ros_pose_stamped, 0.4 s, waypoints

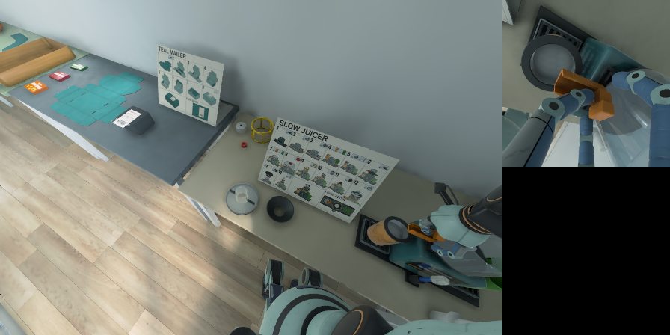R 258 -250 953, 9 -21 -97, -27 -95 17, 40, tips 0 2 146, 36 21 146, -36 21 147. Base. Camera 42 227 1461, 52 12 -85, 23 -97 0
pose: {position: {x: 0.2583, y: -0.2502, z: 0.9534}, orientation: {x: 0.985, y: -0.134, z: 0.059, w: 0.096}}
gripper: {position: 0.0403}
thumb: {thumb_x: 0.0000, thumb_y: 0.0021, thumb_z: 0.1457}
index: {index_x: 0.0355, index_y: 0.0207, index_z: 0.1465}
middle: {middle_x: -0.0357, middle_y: 0.0207, middle_z: 0.1467}
base: {forward: 0.0000, left: 0.0000, turn_left: 0.000}

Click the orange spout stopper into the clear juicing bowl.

pose: {position: {x: 0.2582, y: -0.2525, z: 0.9520}, orientation: {x: 0.985, y: -0.135, z: 0.059, w: 0.094}}
gripper: {position: 0.0416}
thumb: {thumb_x: 0.0000, thumb_y: 0.0050, thumb_z: 0.1394}
index: {index_x: 0.0357, index_y: 0.0210, index_z: 0.1465}
middle: {middle_x: -0.0357, middle_y: 0.0205, middle_z: 0.1468}
base: {forward: -0.0001, left: -0.0002, turn_left: 0.000}
